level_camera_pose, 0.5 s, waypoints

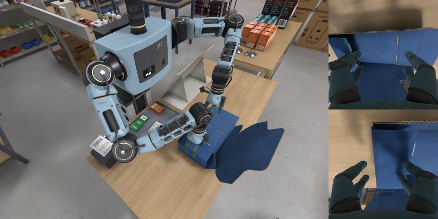R 109 670 358, 0 100 -8, 66 6 75, 74, tips 19 -42 131, 19 48 131, -19 42 131, -19 -42 132. L 209 628 522, -7 98 -19, 71 19 68, 93, tips 19 54 131, 19 -55 131, -19 -54 131, -19 54 131. Base. Camera 1566, -4 74 67, 100 6 0
R527667340500600492566506575074t500500500i500500500m500500500r500500500 L552657381493598481571519568093t500500500i500500500m500500500r500500500 B500500500

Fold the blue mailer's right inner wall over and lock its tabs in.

R527668340499600491566507575054i500490500 L582639373485577437580547538093i500500499
